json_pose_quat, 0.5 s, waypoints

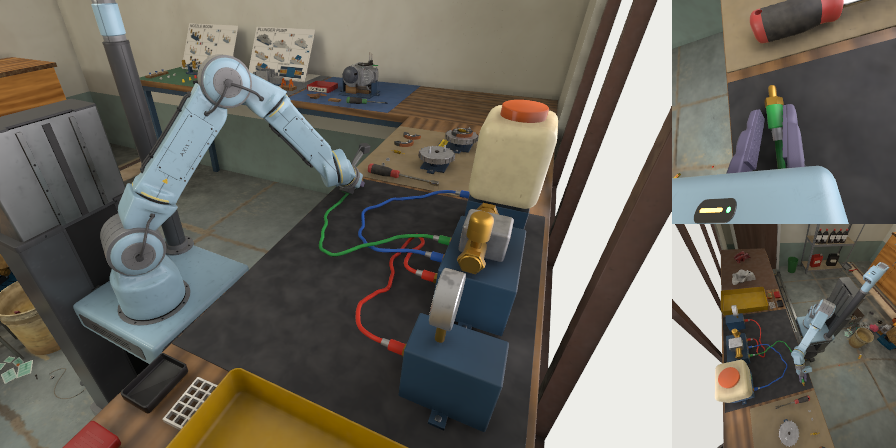R 360 543 870, 1 80 -60, 100 -2 0, 23. Base. Camera 787 -388 1405, -40 73 -55, 88 47 -1
{"arm": {"position": [0.360, 0.543, 0.870], "rotation": [0.315, -0.638, -0.626, -0.319], "gripper": 0.023}, "base": [0.000, 0.000, 0.000]}

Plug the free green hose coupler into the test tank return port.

{"arm": {"position": [0.358, 0.544, 0.866], "rotation": [0.318, -0.639, -0.624, -0.319], "gripper": 0.000}}
